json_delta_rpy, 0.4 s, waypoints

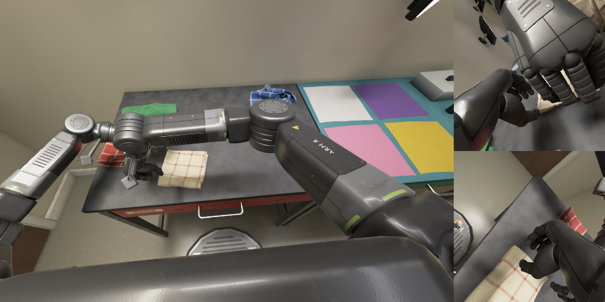R 330 213 898, 11 -34 -94, 0 94 -34, 29, tips 15 24 124, 21 69 125, 4 69 125, -13 69 122, -28 71 109. L 432 207 901, 7 -46 -89, 0 89 -46, 29, tips 15 -24 125, 21 -69 126, 4 -68 125, -12 -69 122, -28 -72 109. Base. Head -5 56. Camera 70 -2 1411, 54 -5 -84, -9 -100 0

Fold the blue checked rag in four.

{"right": {"position": {"x": 0.4, "y": 0.0, "z": 18.1}, "rotation": {"roll": 5.3, "pitch": 0.4, "yaw": 0.0}, "grip": 0.32, "thumb": {"thumb_x": 0.4, "thumb_y": -0.5, "thumb_z": 0.6}, "index": {"index_x": 0.0, "index_y": 0.1, "index_z": 0.0}, "middle": {"middle_x": 0.1, "middle_y": 0.0, "middle_z": -0.4}, "ring": {"ring_x": 0.0, "ring_y": 0.7, "ring_z": 0.0}, "little": {"little_x": 0.0, "little_y": 0.2, "little_z": 0.0}}, "left": {"position": {"x": -0.4, "y": 0.1, "z": 17.4}, "rotation": {"roll": 5.1, "pitch": 0.2, "yaw": 0.0}, "grip": 0.31, "thumb": {"thumb_x": 0.2, "thumb_y": -0.1, "thumb_z": 0.0}, "index": {"index_x": 0.0, "index_y": -0.1, "index_z": 0.0}, "middle": {"middle_x": 0.0, "middle_y": -0.1, "middle_z": 0.0}, "ring": {"ring_x": -0.2, "ring_y": 0.4, "ring_z": 0.1}, "little": {"little_x": 0.1, "little_y": -0.2, "little_z": 0.0}}, "base": {"forward": 0.1, "left": -0.7, "turn_left": 0.0}, "head": {"pan": 0.2, "tilt": 0.0}}
